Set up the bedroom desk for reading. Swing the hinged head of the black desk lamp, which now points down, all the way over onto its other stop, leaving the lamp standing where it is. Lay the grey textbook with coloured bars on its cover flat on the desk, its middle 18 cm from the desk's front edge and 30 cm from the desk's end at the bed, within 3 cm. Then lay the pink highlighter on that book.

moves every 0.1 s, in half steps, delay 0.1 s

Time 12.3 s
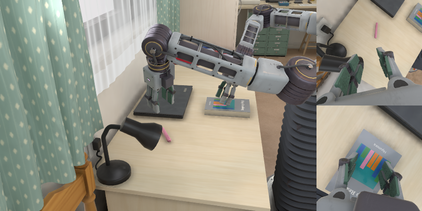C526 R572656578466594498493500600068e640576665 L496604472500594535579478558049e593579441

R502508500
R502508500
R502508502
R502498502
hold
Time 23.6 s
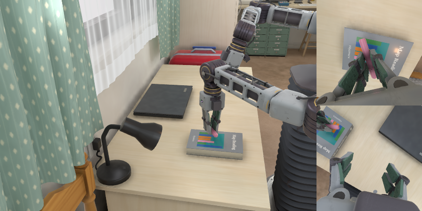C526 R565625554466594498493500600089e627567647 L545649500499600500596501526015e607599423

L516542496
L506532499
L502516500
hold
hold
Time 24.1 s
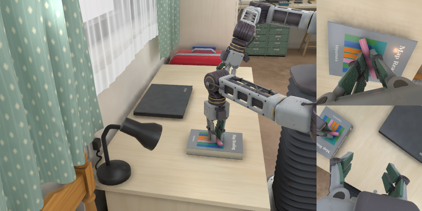C526 R564625554466594498493500600089e627567647 L548658499500600500596500526015e610601420

hold
L502498502
hold
hold
L500498502
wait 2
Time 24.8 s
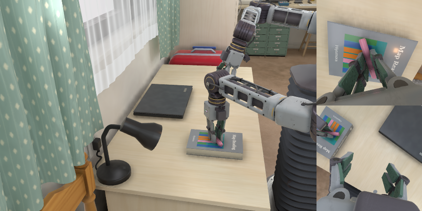C526 R565625554466594498493500600089e627567647 L548658499500600500596500526015e610601420

L502498502500500500523
hold
L504492503502500500524
L504472501
L502450500500500500514
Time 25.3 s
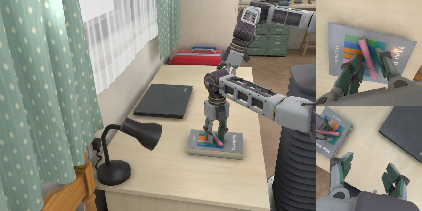C526 R564625554466594498493500600089e627567647 L548657500501600501596499526043e610601420

L503428492
L504414481500500500528
L507414461
L509420442500500500536
L510428436
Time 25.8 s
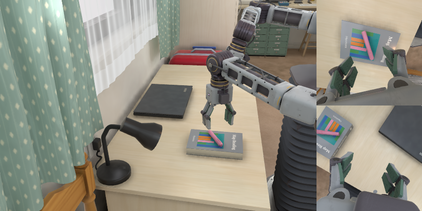C526 R565625554466594498493500600089e627567647 L549637493500600501596500526082e612595417

L510434436500500500525e529470470
L510448448e522476479
L507462463498500498500e514484486
L504480481
hold
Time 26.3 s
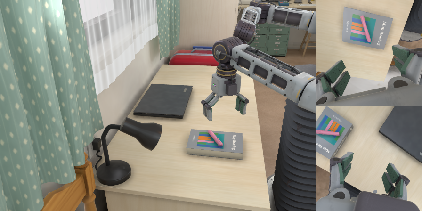C526 R565625554466594498493500600089e627567647 L551623478500600501597500526112e620588408

hold
hold
L504496501
hold
hold
hold
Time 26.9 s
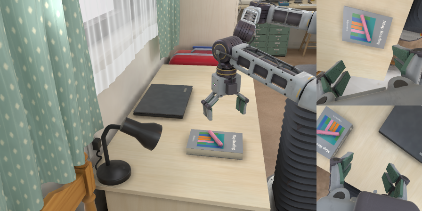C526 R565625554466594498493500600089e627567647 L551623478501600500597499526112e620588408

hold
hold
hold
hold
hold
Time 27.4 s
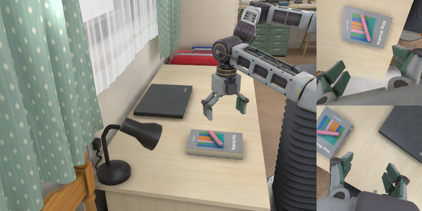C526 R565625554466594498493500600089e627567647 L551623478501600500597499526112e620588408

hold
hold
hold
hold
hold
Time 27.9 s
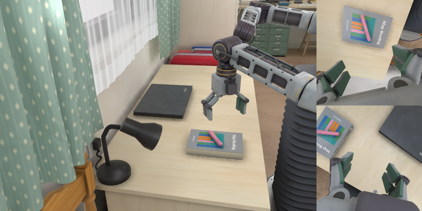C526 R565625554466594498493500600089e627567647 L551623478501600500597499526112e620588408

done
